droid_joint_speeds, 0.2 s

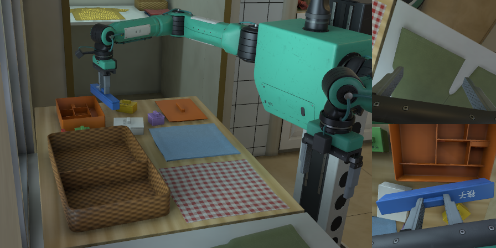R joints 94 84 -94 97 -90 90 15, 501 -585 887, 0 0 -100, -5 -100 0, 35. L joints 125 78 -112 117 102 -98 39, 456 424 989, 0 0 -100, 0 100 0, 110. Torso joints 532. Base. Camera 1223 975 1490, -53 -75 -40, -82 56 4

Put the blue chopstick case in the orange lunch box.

[-0.07, 0.02, 0.01, -0.20, 0.00, -0.05, 0.47, 1.00, 0.00, 0.00, 0.00, 0.00, 0.00, 0.00, 0.00, 0.00, 0.000, 0.000, 0.000, 0.00]
